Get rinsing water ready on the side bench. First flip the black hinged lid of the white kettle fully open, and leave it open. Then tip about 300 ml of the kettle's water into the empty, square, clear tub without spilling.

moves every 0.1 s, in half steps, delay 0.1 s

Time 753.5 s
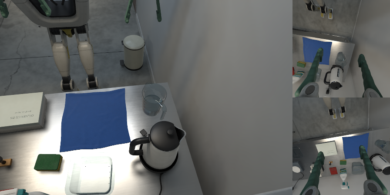C556 R399605398500600500598500519124e327517428 L502619426500600500598500519124e517529498

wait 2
L503500497
L507500494496500500500
L511500489493502501500
L514500487490502502500
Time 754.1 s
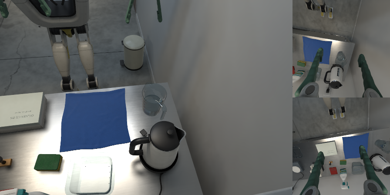C556 R399605398500600500598500519124e327517428 L503619425500600498598501519124e518530498

L520502483488502503500
L525502478485502504500e518518525
L528500475483502504500e519520528
L531500472481504503500e524526530
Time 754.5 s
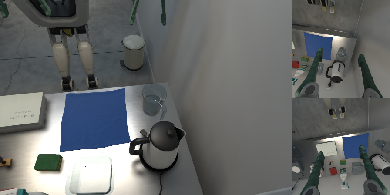C556 R399605398500600500598500519124e327517428 L507620420497599489598505517124e522533502

L538502468477504503500e528534531
L541502465475502502500e529538534
L544502462474502504500e532544533
L548502460472502503500e533548534
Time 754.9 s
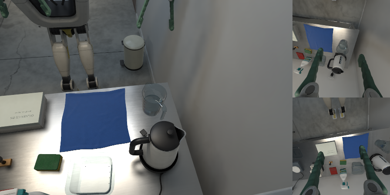C556 R399605398500600500598500519124e327517428 L516620413494596472599510513124e527540508

L549502458471502501500e533554534
L549504456470500500500e532560531
L553506453468500499500e533568529
L555506452468498499500e532572527
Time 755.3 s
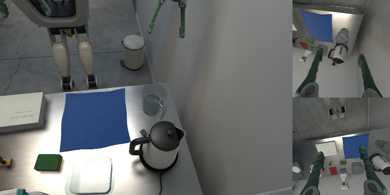C556 R399605398500600500598500519124e327517428 L526621404491587452598515509124e534551515

L555510452468498499500e530576521
L554512449468496497500e528580516
L551512446469494496500e526584511
L548516444469494496500e524588506
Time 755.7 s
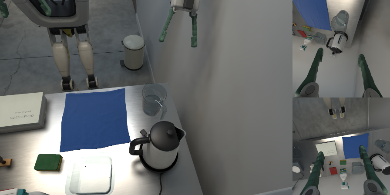C556 R399605398500600500598500519124e327517428 L538623393493574433598516507124e541567519

L546518443469494496500
L542520442472492495500
L537524440474490495500e513588484
L531524437476490496500
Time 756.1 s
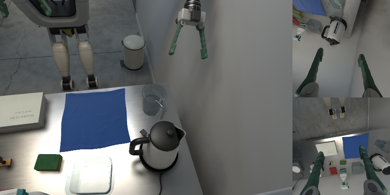C556 R399605398500600500598500519124e327517428 L548627381499558419599514509124e545585519

L524526434476490494500e505582467
L517530435481490494500e502572466
L508526436481490494500e498568460
L500526435483490493500e495566456
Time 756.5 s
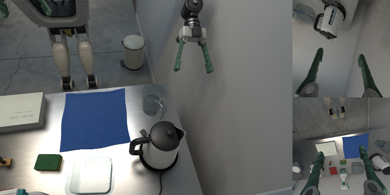C556 R399605398500600500598500519124e327517428 L553633367506545411598513513124e546604512

L494526437485490494500e492562453
L486524435487490494500e489558450
L481522438490490493500e486552446
L476520440492492494500e484548445
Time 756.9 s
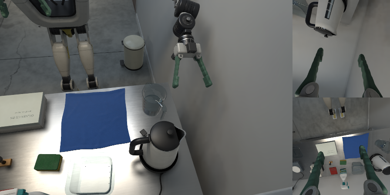C556 R399605398500600500598500519124e327518428 L551639353514536408598510519124e545618502

L471520442493494495500e482544445
L467514445496494494500e481536444
L464510448496494494500e480530446
L462510451496494494500e480528450
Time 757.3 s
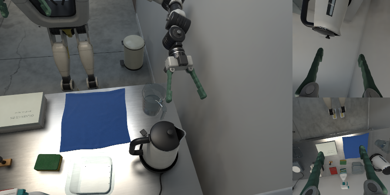C556 R399605398500600500598500519124e327517428 L545642340520531407597506523124e541628489

L462510456498496495500e481524453
L465504459498496495500e479518456
L466502464e480516461
L468502469499498497500e483512464
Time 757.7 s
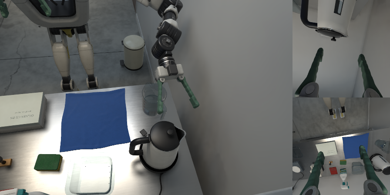C556 R399604398500600500598500519124e327517428 L537644330524529407597503526124e536633479

L470504474500498496500e485510470
L475498478e487508475
L479500482499498497500e489506480
L485502489e494504484
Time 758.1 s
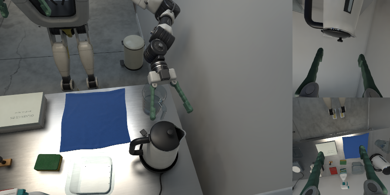C556 R399605398500600500598500519124e327517428 L531644325526528407596501527124e533635472

L491498492
hold
hold
hold
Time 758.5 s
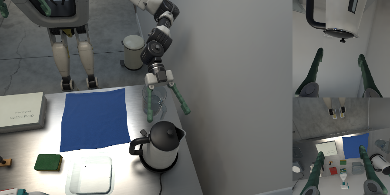C556 R399605398500600500598500519124e327518428 L529644323526527408596500528124e532636469

L501510492501500498460
L504520480501500498460
L505526472500500500460
L507530468
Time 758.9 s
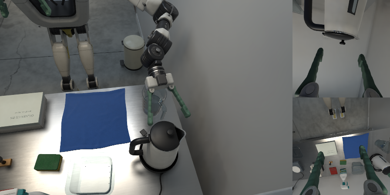C556 R399605398500600500598500519124e327518428 L529647320526528408596500527124e531637468

L507532468
L506530470
L504522476500500500460
L505516483500500500460
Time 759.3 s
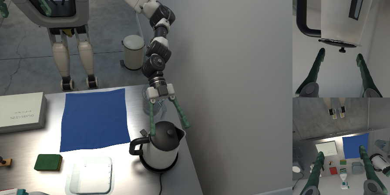C556 R399605398500600500598500519124e327518428 L531654313526528408596500527106e527639462

L502510490500500500460
L501504498500500500460
L500500500500500500473
L500500500500498500460
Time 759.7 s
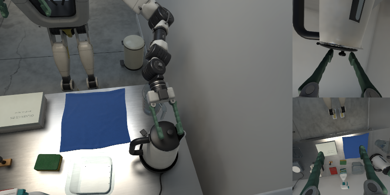C556 R399605398500600500598500519124e327518428 L531655312526528408596500527049e525640460

L500500500500500500463
hold
hold
hold
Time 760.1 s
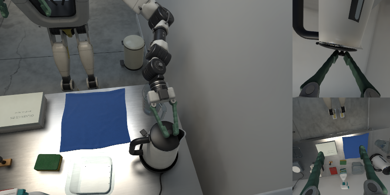C556 R399605398500600500598500519124e327518428 L532655311526528408596500527018e525640460

hold
L497500501501500498500
L496496500501500492500
L493492501504500486500
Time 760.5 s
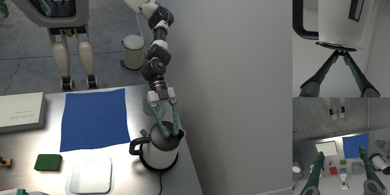C556 R399605398500600500598500519124e327518428 L532655311527527408596499528017e525640460

L489486500505500478500
L487482499506500470500e502482490
L483478499506500466500
L483478499507500464500
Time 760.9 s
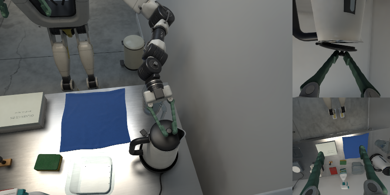C556 R400605398500600500598500519124e327518428 L530652311532526409594480528017e525638459

L481480498507502464500
L479482498506502466500
L479482498506500466500
L477484499507500464500
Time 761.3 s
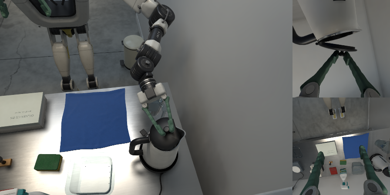C556 R399605398500600500598500519124e327517428 L527648310538521410585454526017e525635456

L475484498507502464500
L475486498507502464500e497480481
L473488497507500464500e494478478
L473490497507500464500
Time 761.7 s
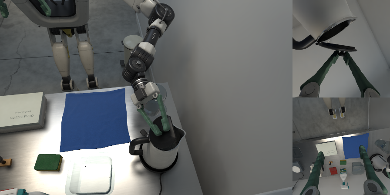C556 R399605398500600500598500519124e327517428 L522644310543514411569431523017e524631452

L473492497509500465500
L473494497509500465500
L473496497506502466500
L473498497506502466500
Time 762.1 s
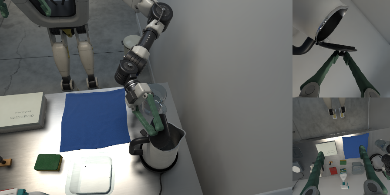C556 R399605398500600500598500519124e327517428 L517642309546507412548414518017e521628447

L473500497509500465500
L473502497509500465500
L473504497508500466500e482484475
L477504499506500470500e483484478
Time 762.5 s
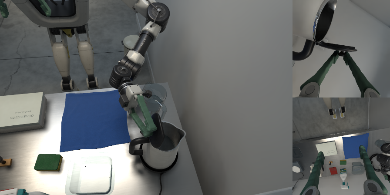C556 R399605398500600500598500519124e327517428 L511642307547499412523404514016e518625442

L481504498505500478500
L487504499504500486517
L493502501
hold
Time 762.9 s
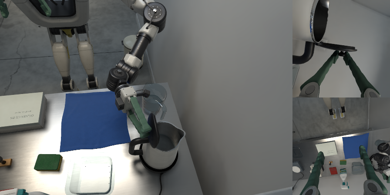C556 R399605398500600500598500519124e327517428 L508643307546494412509401511016e515623438

hold
hold
hold
L497500501500500500510
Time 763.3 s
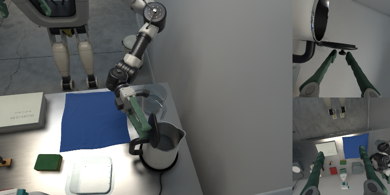C556 R399605398500600500598500519124e327517428 L508643307546495411509401510034e515623438

L486500512
L470502524
L458506537497500507500
L452514540494500515500
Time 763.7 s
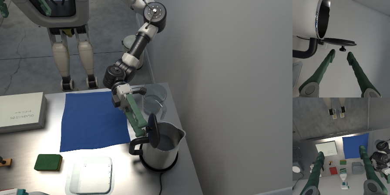C556 R399605398500600500598500519124e327517428 L504643311546495411509401511044e515623438

L467524527490500524500
L487528510487502529500e493522501
L497530501488502532500
L497528501488502534500
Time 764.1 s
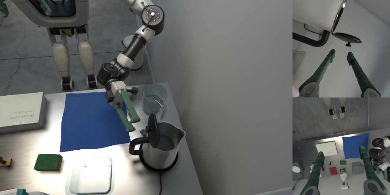C556 R399605398500600500598500519124e327517428 L498648316546497411528406517044e513626438

L497530503488502534500
L497530503486502533500
L497528501487502531500
L497530501488502532500
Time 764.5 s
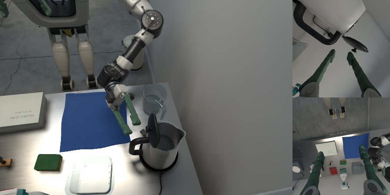C556 R399605398500600500598500519124e327517428 L497655316545500411551418526044e513633440

L497530501488502534500e498522510
L496530500486504533500
L496530500487504531500
L495528502488502532500
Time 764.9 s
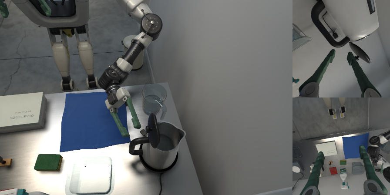C556 R399605398500600500598500519124e327518428 L496661316543502410570436532044e512639443

L497528503488502534500
L497530501488502534500
L497532501488502532500
L495528502488502532500e495518511
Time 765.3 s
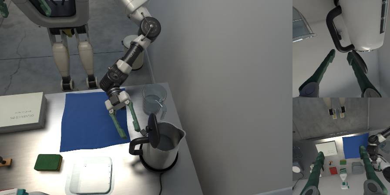C556 R399605398500600500598500519124e327518428 L496668316541504409584459536044e510645446

L495528502486504533500e495518511
L497530501486504533500
L497530501489502530500
L497524501491502527500
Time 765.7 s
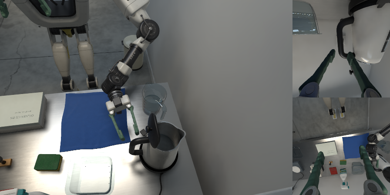C556 R399605398500600500598500519124e327518428 L495674317538505407592485536044e509650448

L497516501491502520500
L499512502494500513500
L497506501498500506500
hold
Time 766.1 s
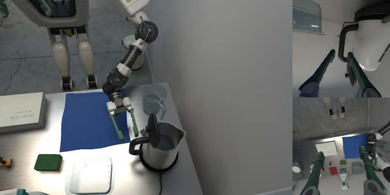C556 R399605398500600500598500519124e327517428 L494677317536505407593499536044e507654450

hold
L500500500
L501500498
L506500487
L511502474500502500500
L516502463
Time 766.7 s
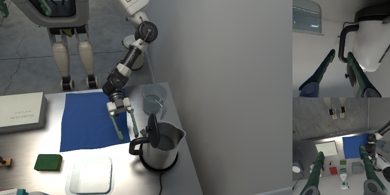C556 R399605398500600500598500519124e327518428 L495678316536505407593499536044e507654450

L517504460502502501500e489488480
L514502467e491488481
L510500476e493494486
L505504489e496500494
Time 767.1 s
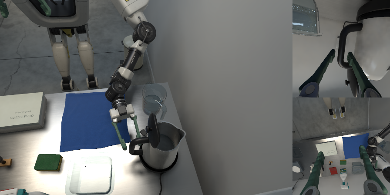C556 R399605398500600500598500519124e327517428 L498678308535505407594500535044e504652446

Le499498497
L501498498
L500500500500500500460
L500500500500500500460
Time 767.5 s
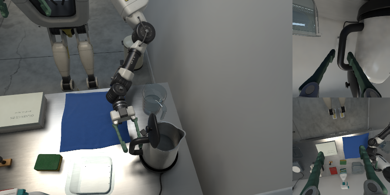C556 R399605398500600500598500519124e327517428 L499678306535506407594499535044e503652445

L500500500500500500460
L500500500500500500462
hold
hold
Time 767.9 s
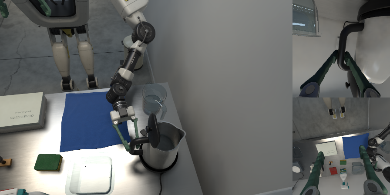C556 R399605398500600500598500519124e327517428 L499678306535506406594500535020e503652445

hold
L499496502499502493500
L499490502498506488500
L500484500499508482500
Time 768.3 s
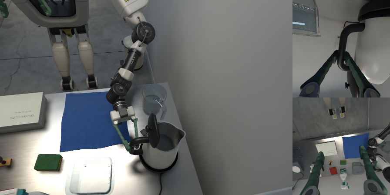C556 R399605398500600500598500519124e327517428 L498678306534505406594500534017e503652445

L500474500497508477500
L498454499497506481500
L496436500
L483422504501506494500e535464504
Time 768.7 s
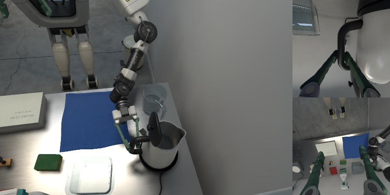C556 R400605398500600500598500519124e327517428 L499675306529500404595494529020e506651446

L475422509505510498500e544458510
L460416511509516504500e550454515
L449410513509520510500e550452519
L443406517510522513500e545450517
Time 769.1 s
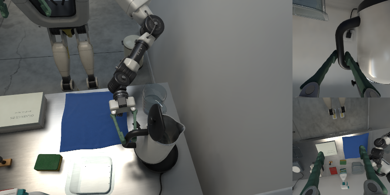C556 R400605398500600500598500519124e327517428 L493659307522504403597499522022e515643449

L440402518510522513500e538450514
L440400518510522513500e532450507
L442408519510522513500e523454501
L443418517507524514500e516460498
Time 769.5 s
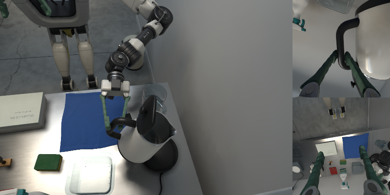C556 R400605398500600500598500519124e327517428 L481640311505514401599514506021e523633452

L445432516506524516500e510466496
L450456516508522517500e507474494
L452470514508520517500e504482495
L454490515507520514500e503492499
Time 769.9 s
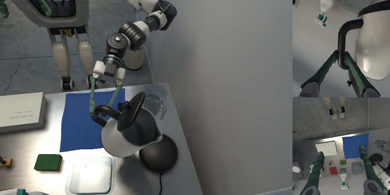C556 R400605398500600500598500519124e327517428 L469627314485520403595530491017e525627451

L454500515506522516500e501500503
L456512516506522516500e499508502
L457516514506520516500e497510501
L457520514506520516500e496512500
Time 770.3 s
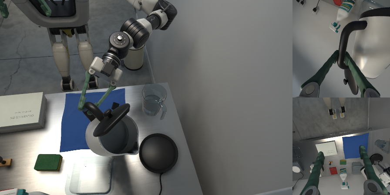C556 R400605398500600500598500519124e327517428 L459628317466522409586547479014e525627451

L457516514504520515500e496512500
L458518517504520515500e494514499
L458518517506520516500e492516499
L459518515506520516500e489516495
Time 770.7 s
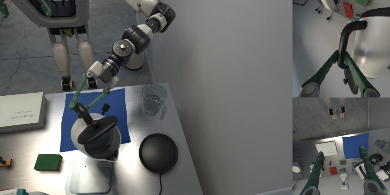C556 R399605398500600500598500519124e327518428 L450634319448522417573561470014e524630451

L459520515506520518500e487518494
L461518516506518518500e485518494
L461516516506518516500e483516493
L463514515506516516500e484514491
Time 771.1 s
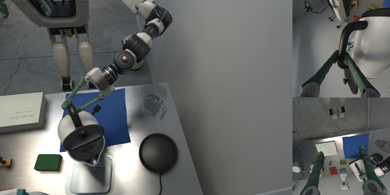C556 R400605398500600500598500519124e327518428 L441639322433517428557574464014e520634449

L471510512505514513500e486514492
L478508510502510510500e489512495
L486502507500506504500e494506498
L493496506499502502500e498502499
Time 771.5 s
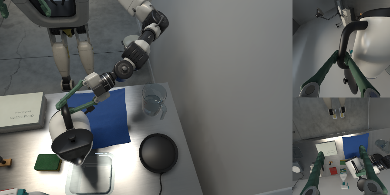C556 R399605398500600500598500519124e327518428 L434644325423513437544581462014e517638447

Le499500502
hold
L499492502497500503500
hold
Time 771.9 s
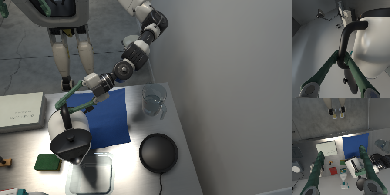C556 R399605398500600500598500519124e327517428 L433644325423512438544582462014e516638447

hold
hold
hold
L498492504
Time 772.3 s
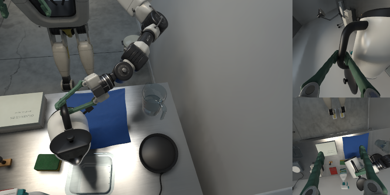C556 R399605398500600500598500519124e327517428 L433644325423511438543582462014e516638447

hold
L498492504
hold
hold
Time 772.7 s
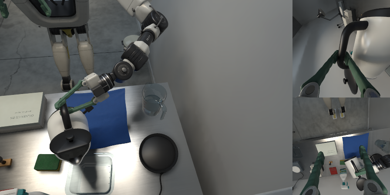C556 R399605398500600500598500519124e327517428 L433644325423511438543582462014e516638447

hold
L505492498503502503500
L511490494511502505500
L518488488515500504500
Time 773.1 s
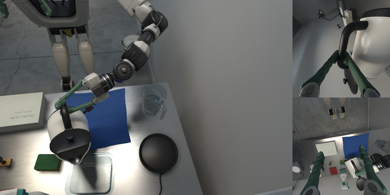C556 R399605398500600500598500519124e327517428 L433643325422511438542583463014e516638447

L520490484519500506500
L523492482521502507500
L522492479521502507500
L523492477522500505500
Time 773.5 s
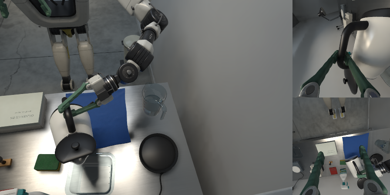C556 R399605398500600500598500519124e327517428 L438643321420518442538589476014e515632442

L520492478522500505500
L516492483517500505500
L510490487513500506500
L509490489513498506500
